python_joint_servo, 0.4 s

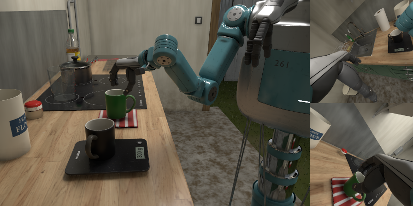R joints 37 5 2 100 -62 -109 50, 474 -446 161, 1 -39 -92, 1 -92 39, 42, tips 15 19 124, 21 76 125, 5 75 126. L joints 101 5 -69 108 64 -114 91, 408 -33 309, 0 0 -100, -100 0 0, 96, tips 15 12 123, 21 -106 124, 4 -106 125. Torso joints 377. Camera 1006 144 409, -72 -59 -36, -64 77 1
right.servo_j([0.648, 0.083, 0.034, 1.752, -1.080, -1.896, 0.881])
right.gripper.move(0.042)
right.move_thumb(0.015, 0.019, 0.124)
right.move_index(0.021, 0.076, 0.125)
right.move_middle(0.005, 0.075, 0.126)
left.servo_j([1.755, 0.092, -1.204, 1.879, 1.109, -1.989, 1.586])
left.gripper.move(0.096)
left.move_thumb(0.015, 0.012, 0.123)
left.move_index(0.021, -0.106, 0.124)
left.move_middle(0.004, -0.106, 0.125)
torso.move(0.377)

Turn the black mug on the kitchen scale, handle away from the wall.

right.servo_j([0.787, -0.017, -0.059, 1.530, -1.076, -1.835, 0.947])
right.move_index(0.021, 0.075, 0.125)
